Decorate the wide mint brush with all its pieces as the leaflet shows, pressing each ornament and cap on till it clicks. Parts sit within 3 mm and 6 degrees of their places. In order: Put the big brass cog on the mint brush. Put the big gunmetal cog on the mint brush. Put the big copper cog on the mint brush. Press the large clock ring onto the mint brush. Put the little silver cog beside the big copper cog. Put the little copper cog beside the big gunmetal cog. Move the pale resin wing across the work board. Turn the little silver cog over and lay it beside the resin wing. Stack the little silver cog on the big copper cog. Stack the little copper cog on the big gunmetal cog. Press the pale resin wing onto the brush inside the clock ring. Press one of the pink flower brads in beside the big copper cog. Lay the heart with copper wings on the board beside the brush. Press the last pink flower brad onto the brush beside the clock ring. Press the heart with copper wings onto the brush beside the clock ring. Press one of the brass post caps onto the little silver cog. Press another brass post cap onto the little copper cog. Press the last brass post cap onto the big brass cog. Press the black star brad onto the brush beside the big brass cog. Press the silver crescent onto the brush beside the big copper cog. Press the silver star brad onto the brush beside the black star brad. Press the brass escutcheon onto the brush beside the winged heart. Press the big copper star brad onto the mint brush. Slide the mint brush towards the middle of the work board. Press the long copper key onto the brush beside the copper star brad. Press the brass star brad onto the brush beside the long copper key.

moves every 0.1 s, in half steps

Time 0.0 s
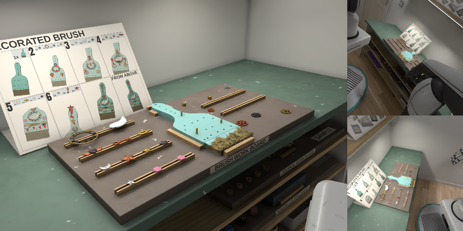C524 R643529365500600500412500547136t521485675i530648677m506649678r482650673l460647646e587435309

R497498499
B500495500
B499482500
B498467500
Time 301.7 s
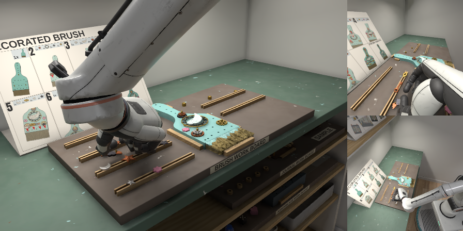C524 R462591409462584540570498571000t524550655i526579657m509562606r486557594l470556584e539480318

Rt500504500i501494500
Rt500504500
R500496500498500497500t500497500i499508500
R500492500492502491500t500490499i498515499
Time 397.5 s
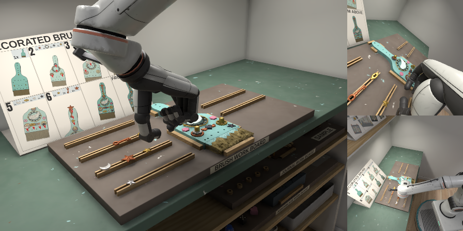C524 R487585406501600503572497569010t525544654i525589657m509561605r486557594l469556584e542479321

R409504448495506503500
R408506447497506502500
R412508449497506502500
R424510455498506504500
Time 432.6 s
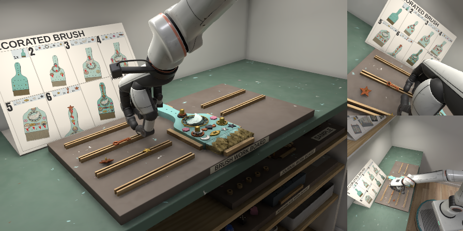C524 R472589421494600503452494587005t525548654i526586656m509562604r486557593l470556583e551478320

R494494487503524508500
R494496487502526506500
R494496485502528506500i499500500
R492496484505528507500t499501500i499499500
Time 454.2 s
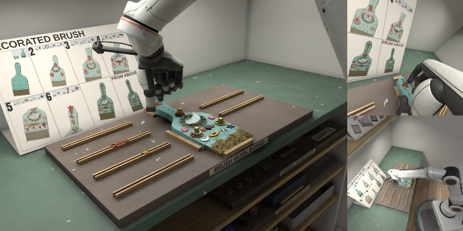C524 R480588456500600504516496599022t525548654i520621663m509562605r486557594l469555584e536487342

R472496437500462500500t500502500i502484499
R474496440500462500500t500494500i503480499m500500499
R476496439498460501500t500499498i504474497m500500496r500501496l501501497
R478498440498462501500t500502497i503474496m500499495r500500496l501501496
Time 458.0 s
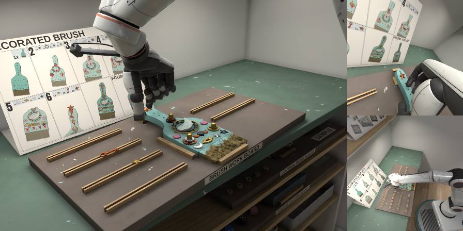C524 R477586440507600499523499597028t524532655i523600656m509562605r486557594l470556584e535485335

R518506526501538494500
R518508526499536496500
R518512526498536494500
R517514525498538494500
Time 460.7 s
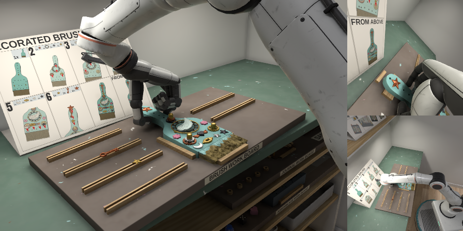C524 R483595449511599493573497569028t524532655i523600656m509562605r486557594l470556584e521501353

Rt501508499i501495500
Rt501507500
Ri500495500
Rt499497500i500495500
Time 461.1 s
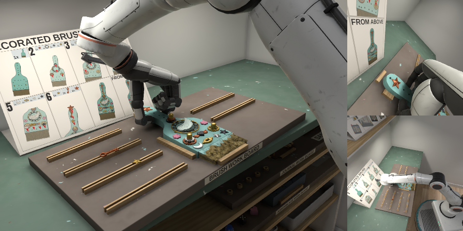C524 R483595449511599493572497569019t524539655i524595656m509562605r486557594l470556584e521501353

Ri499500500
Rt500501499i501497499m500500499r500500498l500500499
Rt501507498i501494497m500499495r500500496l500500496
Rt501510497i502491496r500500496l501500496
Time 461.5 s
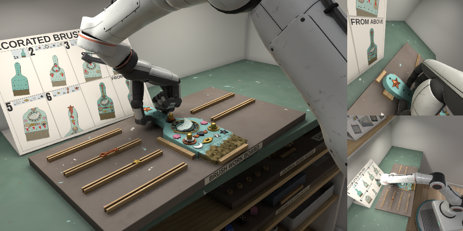C524 R483595449511599493573497569017t524539654i524593656m509562602r486557591l470556582e521501353

Rm500500495r500500496l501501496
Rt501510497i502490497m500500495r500500496l501501496
Rt501509498r500501496
Rm500500496r500501496l500501497
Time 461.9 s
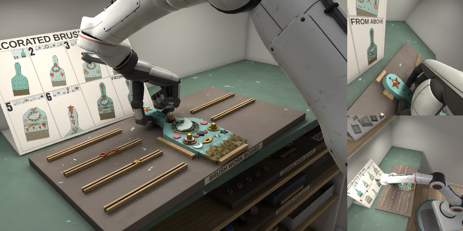C524 R483595449511599493573497569016t524540654i525592656m509562597r486557586l470557577e521501353

Rm500500496r500501496l500501497
hold
Rt501509497m500500496r500501496l500501497
R501498502
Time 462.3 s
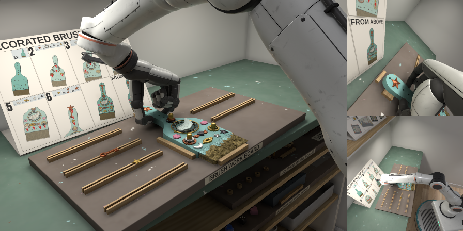C524 R483595449511599493573497569016t524540654i525592656m509562592r486558582l469558574e521501353

Rm500501497r500501497l500501498
R504500502m500502498r499502498
hold
R504502499
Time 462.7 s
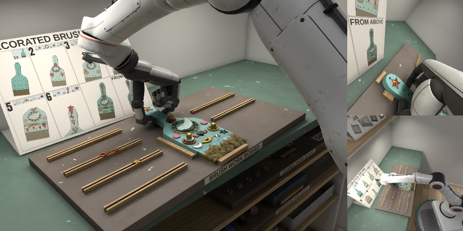C524 R483595450511599493573497569017t524540654i525592656m509564589r485560580l469559573e521502353

R503504501
R502506499
R502506499
R501504497
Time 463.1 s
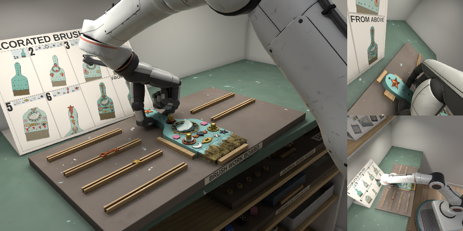C524 R484597450511599493573497569017t525540654i525592656m509564589r485560580l469559573e520502354

R501504497
R502502499
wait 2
R503498501
R505498504
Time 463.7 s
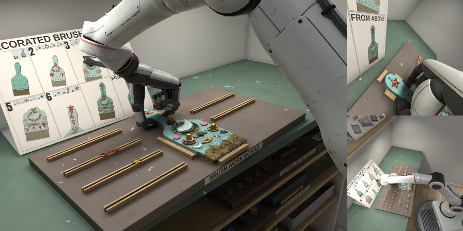C524 R484598450511599493573497569017t525540654i525592656m509564589r485560580l469559573e520502354

R507498507
R508498509
R512500511
R513500513502502499500
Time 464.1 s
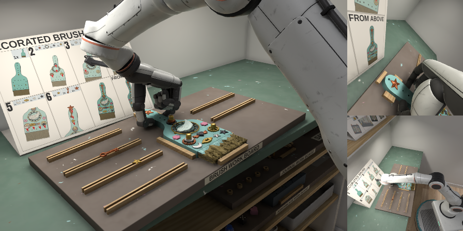C524 R484598451511599493572497569019t524536654i525589655m509564589r485560580l469559573e521502354

R515498514i500495497r500502499
R516500516t501514496i500496498
R517500518i501496498
R521500520500502500500
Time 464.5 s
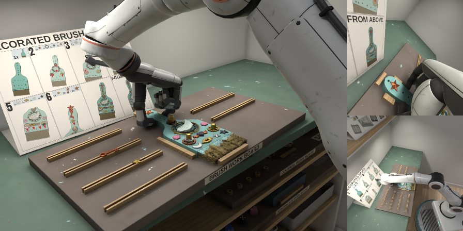C524 R485598452512599493573496568021t523533655i525587654m509564589r486561579l469559572e520503355

R522500521
R522500521
R523502523
R523502523498504501500
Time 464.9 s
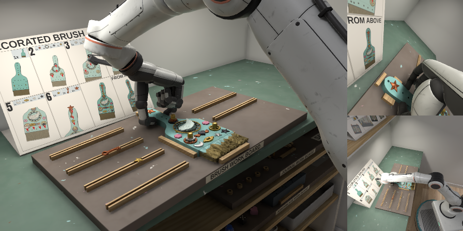C524 R486597453512599493573496568021t523533655i526586654m509564589r486561579l469559572e521503356

R523502523
R523502523i500497499
R523502520500502500500
R518500516
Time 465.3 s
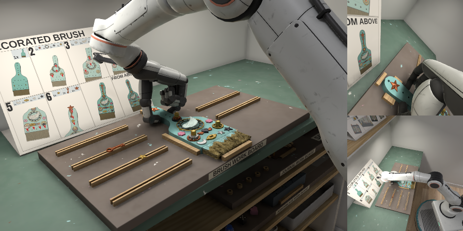C524 R489598456511599493574497567021t523533655i525587654m509564589r486561579l469559572e522504357

R518500516500502500500
R521500520
R522502521500504500500
R523502523
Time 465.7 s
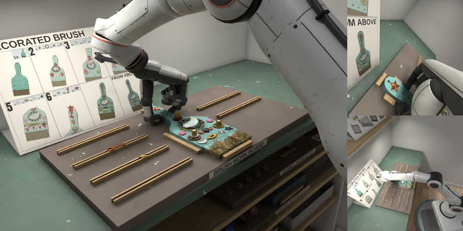C524 R489597457511599493575497566021t522533656i525586654m509564589r486561579l469559572e522505358

hold
R518502516
hold
hold
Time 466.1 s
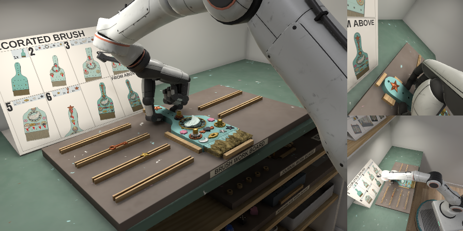C524 R490597459511599493575496566021t522533656i525586654m509564589r486561579l469559572e522505359

R514500510
hold
R511502505
R503502498t502515496
R500500493t501506498i500499499
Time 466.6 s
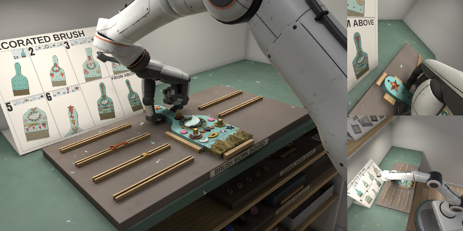C524 R490598458511599493575496566020t522534655i525587654m509564589r486561579l469559572e522505359

R498500489t500499501i500499500
R498500489t499497501i500499500
Rt499496501i500500499
Rt499496500i500501500
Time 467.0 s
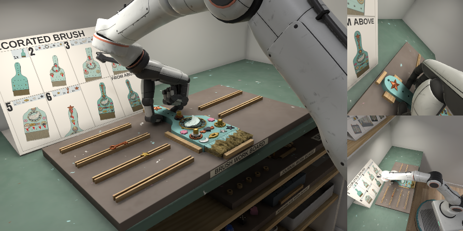C524 R490598457511599492575496565023t522532656i525589655m509564589r486561579l469559572e522505358

R499498496t500495499i500502499
R501490497t497496503i499511500m500498507r500498506l501497504
R501482497t500499503i498512501m500497510r500498505l501497508
R499474498t501503501i498510502m500498511r500497509l500499506
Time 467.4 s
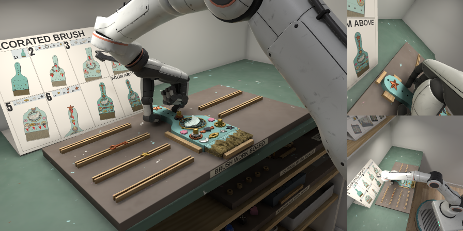C524 R490596457511599492576497565032t520527658i524599655m509562595r486559584l469556576e522504358

R499470498t503505497i499502502m500500509r500500506l500499503
R502476499r500501505l501500502
Ri500498500m500501504r500500503l501500502
Rr500500503l501500502
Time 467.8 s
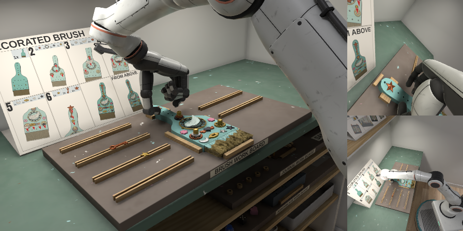C524 R489592457511599492575497566028t523532655i523601657m509562604r486559590l469556581e522503357

Rr500499502l500500502
Ri500499500r500498503l501499503
R499494496500488500500t501506500i501493500
R496490491501474502500t501511500i501488500r500499501
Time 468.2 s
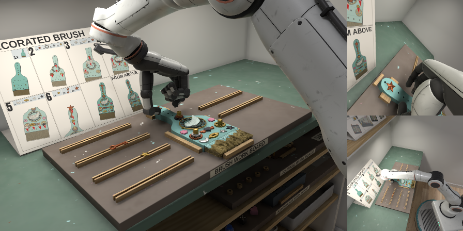C524 R489592457512599492573497568026t523533655i523599657m509562605r486557594l470555584e523503356

R491486480501466504500t501514500i501488500l500500501
R486488473501464504500i502488500
R482490466501464504500t500506500i500495500
R480492463501464504500t500504500i500495500
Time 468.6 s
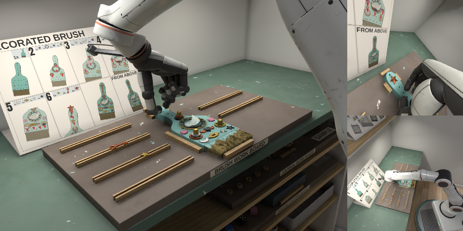C524 R486590452511599495553498585005t524547655i525585657m509562605r486557594l470555585e528494348

R480492460502464506500t500497500i500499500
R481492462502466506500t500497498i501495498m500500499r500500499l501500499
R482492464501466504500t500501500i500499500m499500500r499500500l501500500
R480494463501464504500t500503499i500498499r499500500
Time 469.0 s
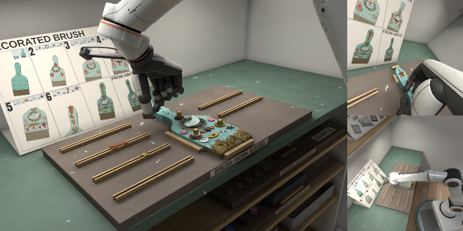C524 R482589445509600499528498596005t524546654i526582656m509562605r486557593l470555584e534487339

R480496463501464504500t501507498i501496498m500500497r500501497l500501498
R481496465501464504500t500503500i500501500m500500501r501500500l500500501
R481496465499464506500t500503500i500498500m501500500r501500500l501500500
R481496465500464507500t499499502i499503502m500500502l500500501
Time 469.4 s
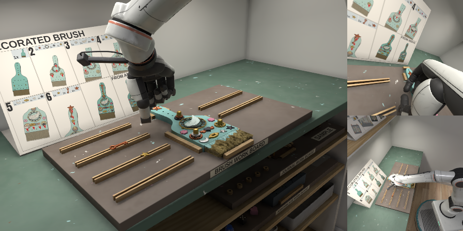C524 R477588437506600502500498600000t525551654i526581656m509562605r486557593l470555584e540482331

R482496466500466507500t500500501r500500501
R482498464499466506500
R482498464499464506500
R481500465499464506500
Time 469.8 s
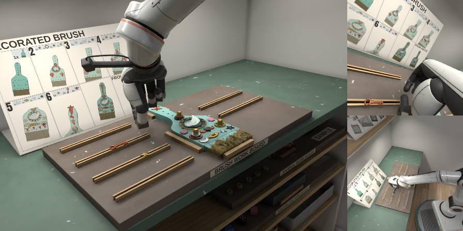C524 R472588429503600504474497596000t524551655i526582657m509562605r486557594l469556584e545480326

R481500465499464506500
R481502465499464506500
R484502470499466506500
R490502478498468504500
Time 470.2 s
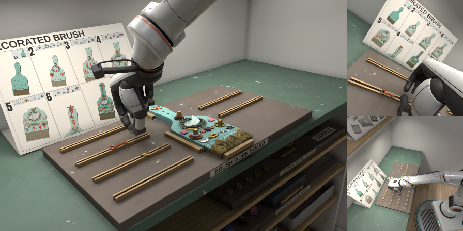C524 R468589422499600504449496586000t524551655i526582657m509562605r486557594l469556584e548479323

R492502484498472504500
R494504487498478504500
R497504492498486504500
hold
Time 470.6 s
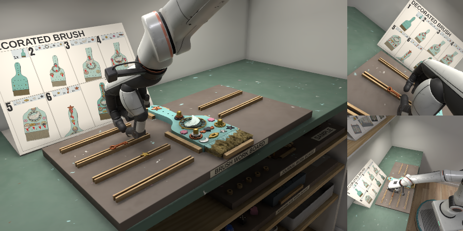C524 R466590420497600504435495576000t524551655i526582657m509562605r486557594l469556584e549478323

R500500500
hold
hold
R498506497
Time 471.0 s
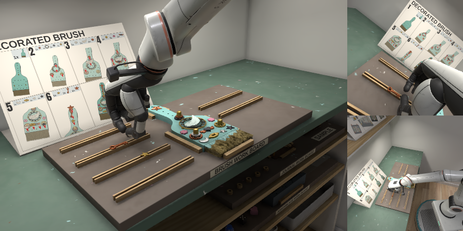C524 R466590420496600503435495576000t524551655i526582657m509562605r486557594l469556584e549479323

R495514493
R493518493
R494516495
R498514497
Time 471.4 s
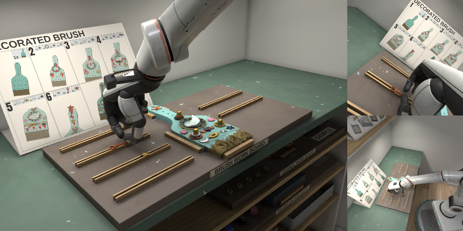C524 R464593419496600503435496576000t524551655i526582657m509562605r486557594l469556584e547479325

R502510499
R502506499
hold
hold
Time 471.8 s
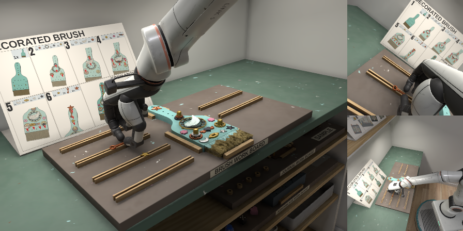C524 R464595419496600503435495576000t524551655i526582657m509562605r486557594l469556584e547479325

R500500500t500503500i500497500
Rt500505500i501495500
Rt500505500i501495500
R502498499t500500499i500499499
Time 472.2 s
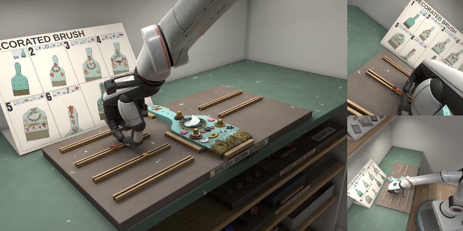C524 R464595419496600503435495576000t525553656i526580658m509562605r486557594l469556584e547479325

Rt500503498i500497498m500500499r499500499
Rt501506496i501493496m500500496r499500496l501500497
Rt501510495i502491495m500500495r500500496l501501496
Ri502490495m500500495r500500496
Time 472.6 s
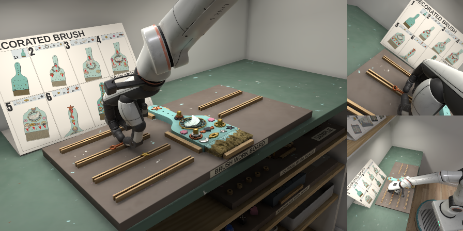C524 R464595419496600503435495576000t525553655i526579657m509562601r486557590l470556581e547479325

Rt501511495m500500495r500500496l501501496
Rm500500496r500500496
Rm500500496r500501496l501501497
Rm500500496r500501496l500501497
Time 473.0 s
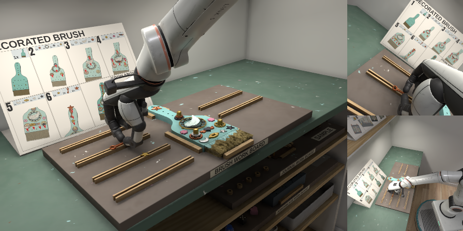C524 R464595419496600503435495576000t525553655i526579657m509562595r486557586l470558577e547479325

hold
Rm500500496r500501496l500501497
R502494499
R502492499m500501497r500501497l500501497
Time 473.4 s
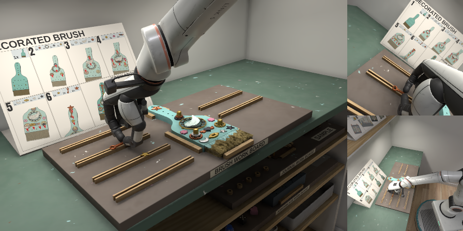C524 R464595419496600503435495576000t525553655i526579657m509562591r486558582l469559574e547479325

Rm500502498r499502498
R500496500
hold
Rr500502499
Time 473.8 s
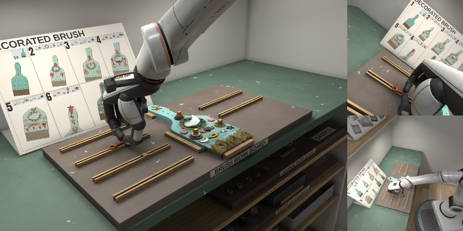C524 R464594419496600503435496576000t525553655i526579657m509564589r486560580l469559572e547479325

R502498499
hold
R502492499
R502480499
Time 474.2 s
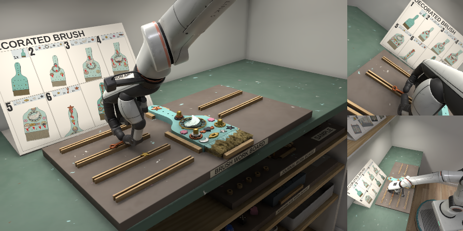C524 R464594419496600503435495576000t525553655i526579657m509564589r486561579l469559572e547479325

R504474502500506500500
R507482507500518500500
R508490512501528502500
R514492520501532502500
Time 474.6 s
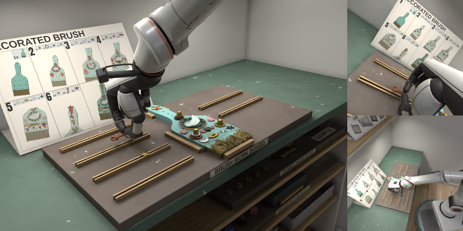C524 R466590421496600503448495585000t524553655i526579657m509564589r486561579l469559572e548478323

R521492527500534500500
R524494532500536500500
R524496532502536499500
R524496532502538499500
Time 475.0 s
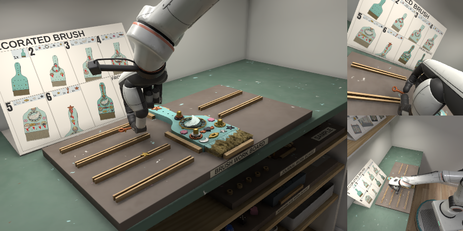C524 R471589427496600504472495596000t524553655i526579657m509564589r486561579l469559572e547479324

R524496532502536499500
R524498532502536499500
R524498532502538499500
R523498530502538499500
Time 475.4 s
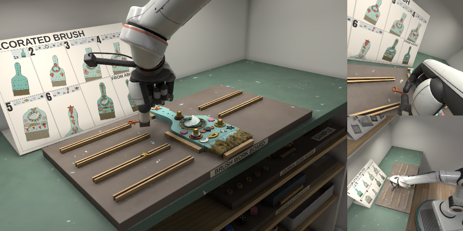C524 R476588435496600505500495600000t524553655i526579657m509564589r486561579l469559572e544480327

R523498530502536499500
R523500530502536499500
R523502530502536499500
R523502530502536499500
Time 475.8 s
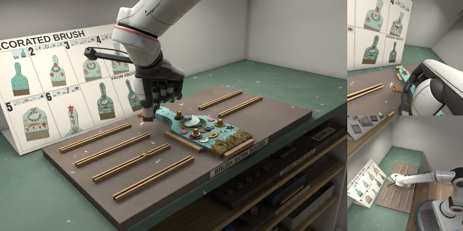C524 R481589442497600506527495596000t524553655i526579657m509564589r486561579l469559572e540483332

R524500532500536500500
R524502532500536500500
R525502529499536498500
R525504529499536498500
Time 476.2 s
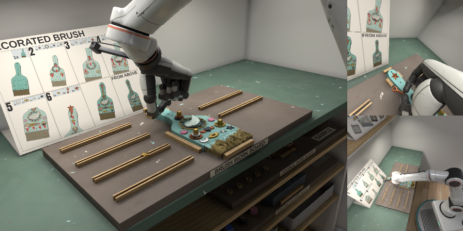C524 R486589448498600506552496585000t524553655i526579657m509564589r486561579l469559572e535486338

R523504530502536499500
R520504525502536499500
R515504519500536500500
R511506512500528500500
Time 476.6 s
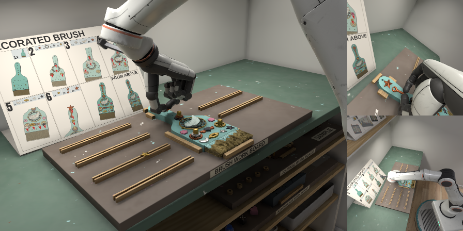C524 R490590454499600507573496568000t524553655i526579657m509564589r486561579l469559572e530492346

R507506507500518500500
hold
R503498501
hold
hold
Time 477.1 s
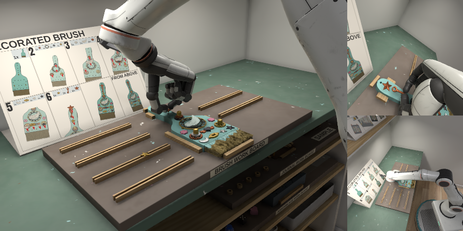C524 R490591455500600507576496565000t524553655i526579657m509564589r486561579l469559572e529494348

R499500498500506500500
R499500498500512500500
R500502500500514500500
R502502499500512500500t503511494
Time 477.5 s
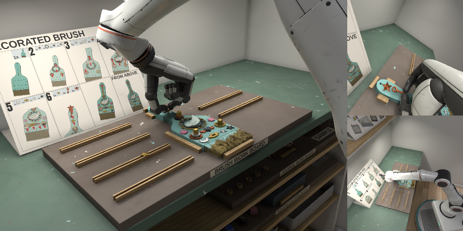C524 R490591455500600507581496559000t524553655i526579657m509564589r486561579l469559572e527496350

R502502499
R501502497500502500500
R502504499
R500506500
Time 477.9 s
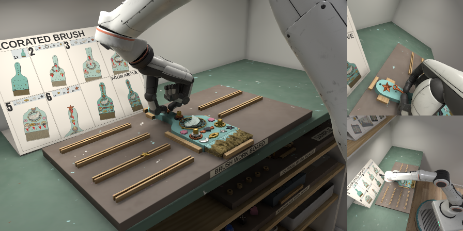C524 R490592455500600507582496556000t525553655i526579657m509564589r486561579l469559572e526497351

R502508499
R502508499
R500508500
hold
